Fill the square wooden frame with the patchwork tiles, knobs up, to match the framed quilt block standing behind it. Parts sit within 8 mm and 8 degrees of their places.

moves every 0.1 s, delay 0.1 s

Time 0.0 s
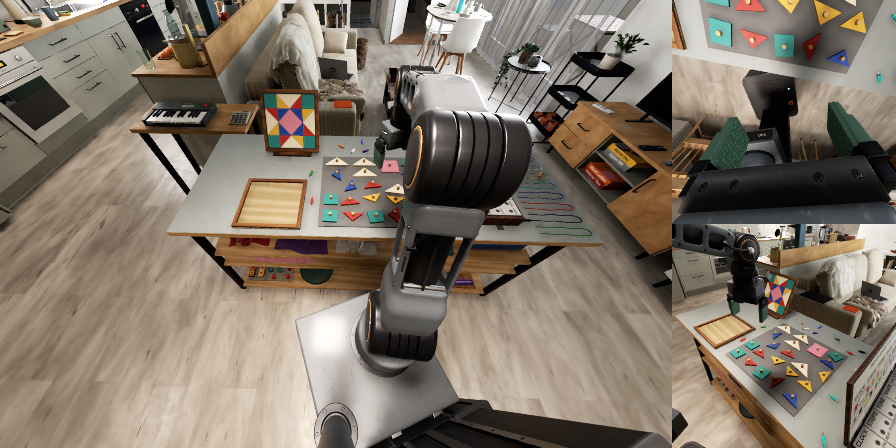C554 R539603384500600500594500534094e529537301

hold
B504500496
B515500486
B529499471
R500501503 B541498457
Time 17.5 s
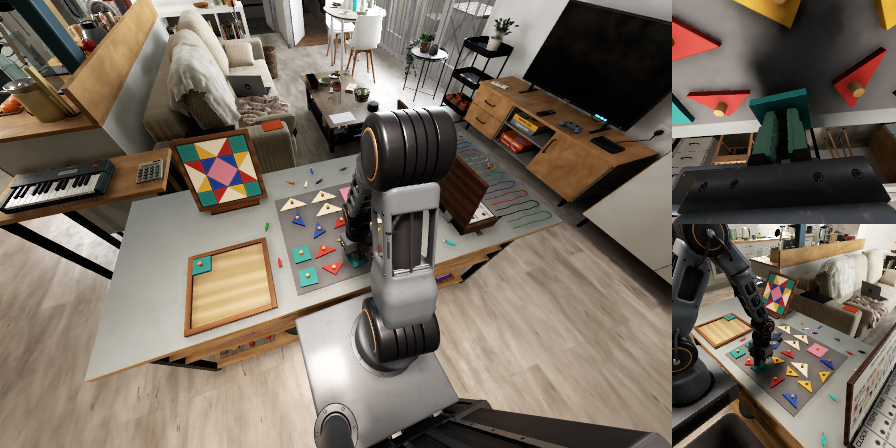C554 R513667341507598484591500541012e518543314

R452488481
R449493480499503501500
R448494480499503501500
R448496479500503501500
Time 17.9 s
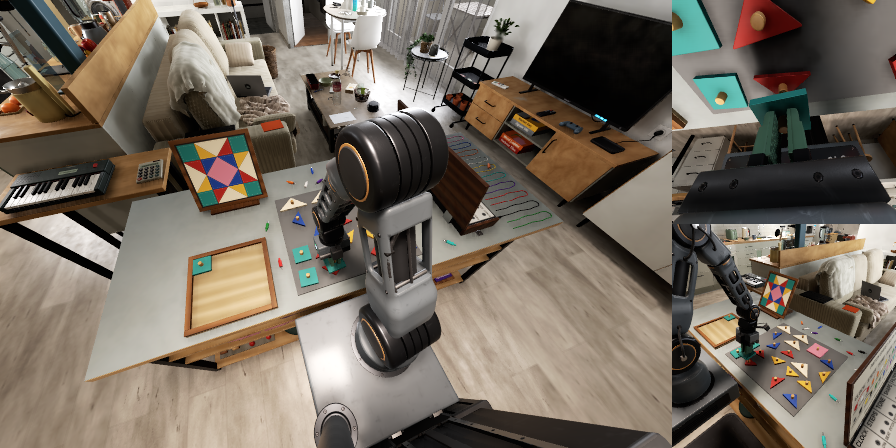C554 R493662333507598484593499537012e512539304

R448498479500503501500
R448500480499503501500
R448502480499503501500
R448504479499503500500
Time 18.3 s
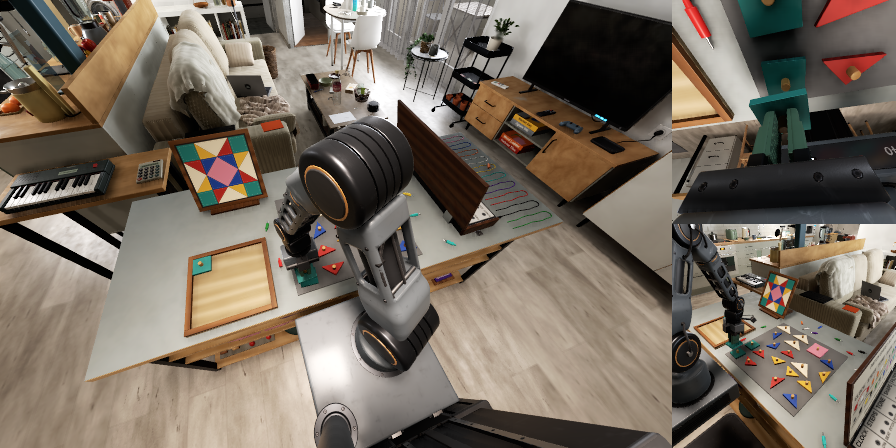C554 R471661324506599484594499534012e502540300

R448506479500503500500
R448508480500503501500
R450509481499503501500
R457512483499503501500
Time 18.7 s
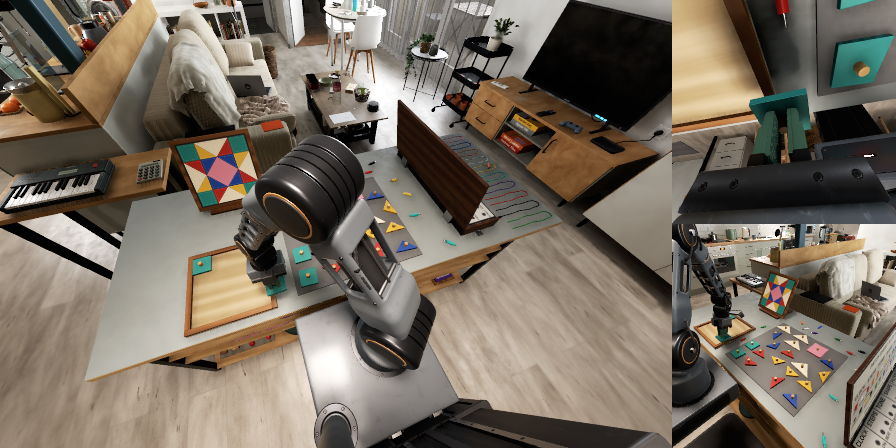C554 R448664315506598484596499529012e490545298

R466516487500503501500
R482519493
R494520498
R499513501
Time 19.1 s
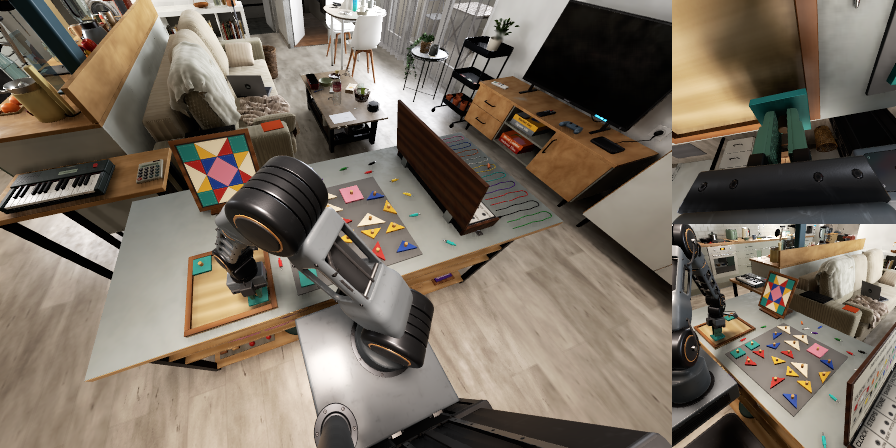C554 R436672310505598483596500526012e478553298

hold
hold
R501500500
R501501500
R500505500
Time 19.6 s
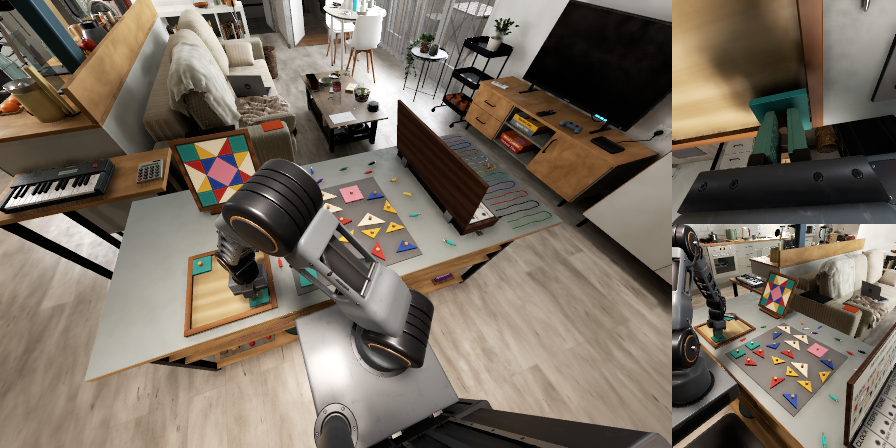C554 R437673310505599483596500526012e477554299

R500509500500499500500
R500508500
R501505500
R503502499
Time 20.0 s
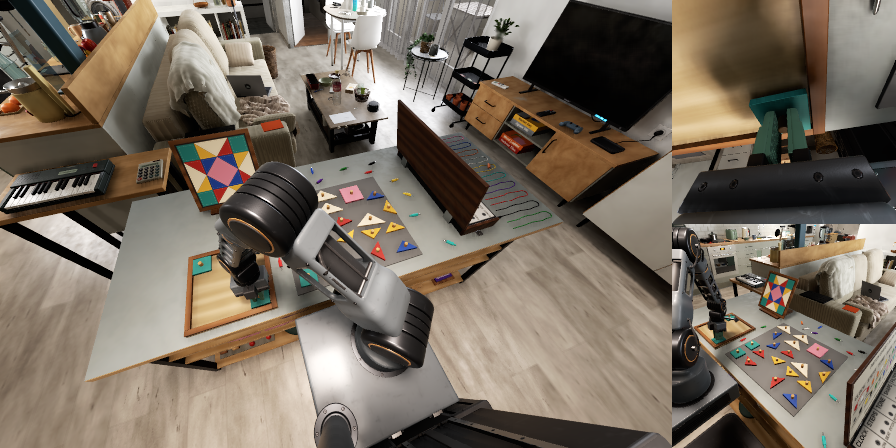C554 R437676310505599483596500527012e476555300

R504501498
R503501499
R502502499
hold
hold
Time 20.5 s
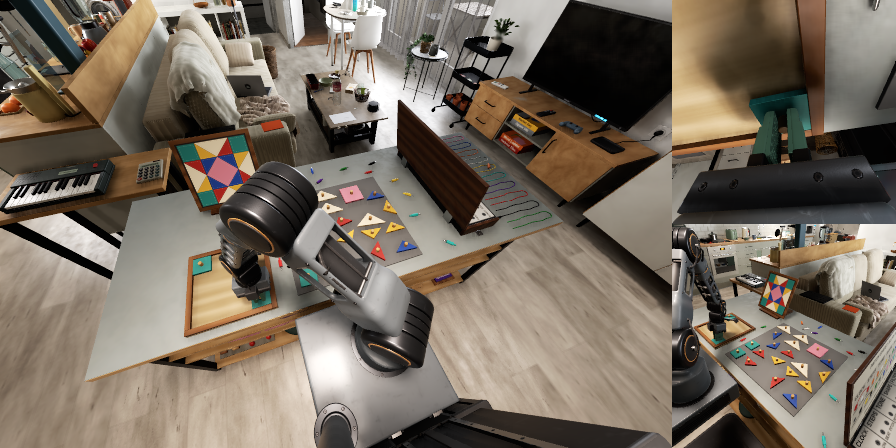C554 R437677310504599484596500527012e476555300

R500500500500500500500
hold
hold
hold
R500500500500500500510
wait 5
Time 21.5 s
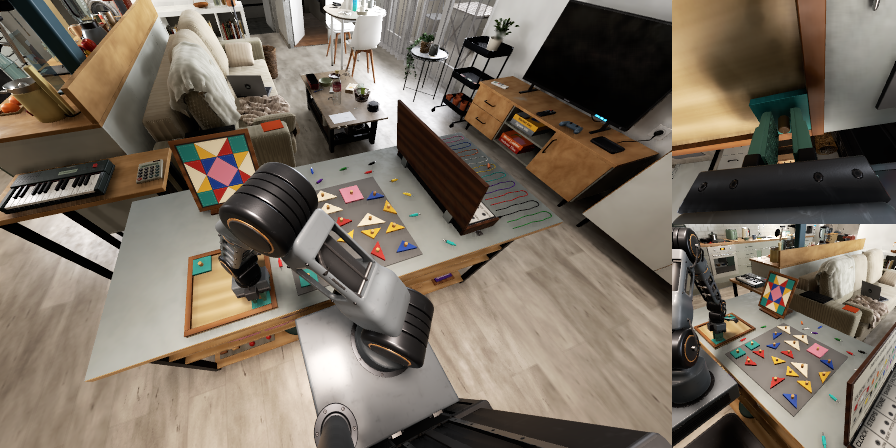C554 R437677310504599484596500527022e476555300

hold
hold
R501489500
R503478501
R512473505500499500500
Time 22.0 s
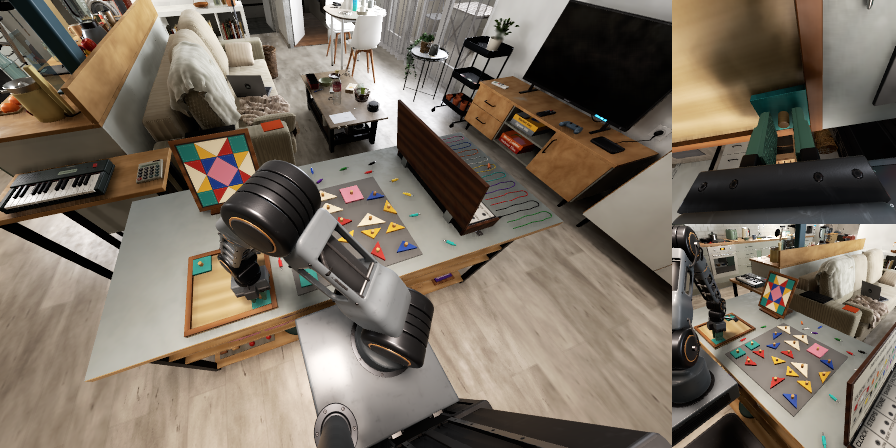C554 R438674310504599484596500527022e477554299

R521474510500498499505
R530482514500498499500
R536490518500498500500
R539496520500498500500
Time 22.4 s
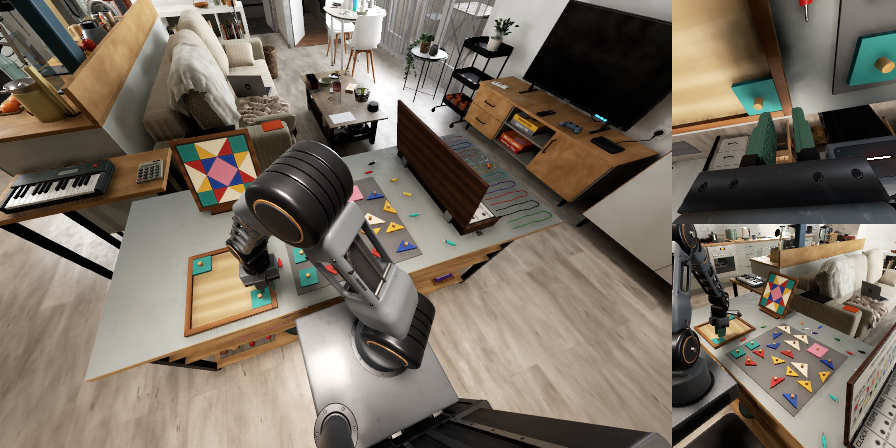C554 R448664315505599484596500529026e487547298

R539499520500498500500
R539503519500498500500
R538508519500498499500
R532518517500498499500
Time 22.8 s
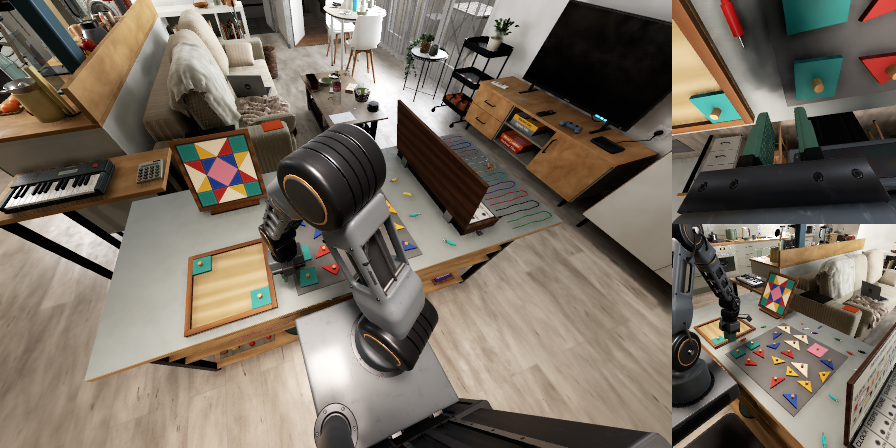C554 R467665324505598483595500533027e497543303

R525525513
R514518506
R504506502
R500500500
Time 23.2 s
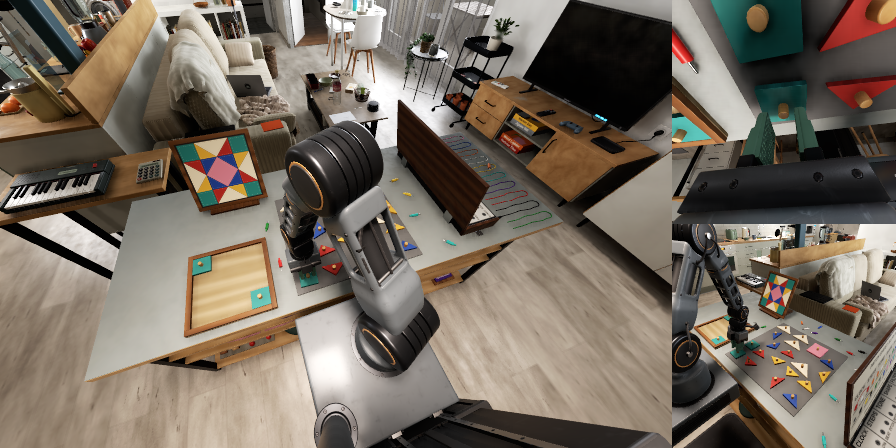C554 R474672327506598483594500534027e496546309

hold
R500502500
R500510500
R500518499
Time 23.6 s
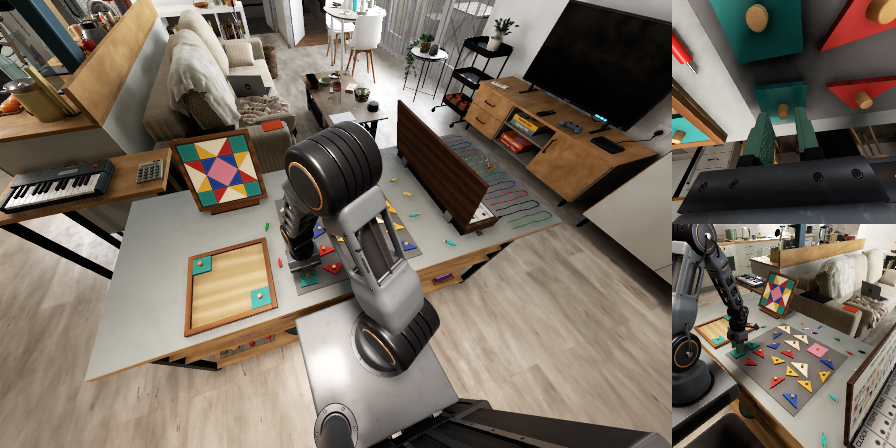C554 R474673328506598483594500534027e496547309

R500513499
hold
R501500500
R501500500501499500473
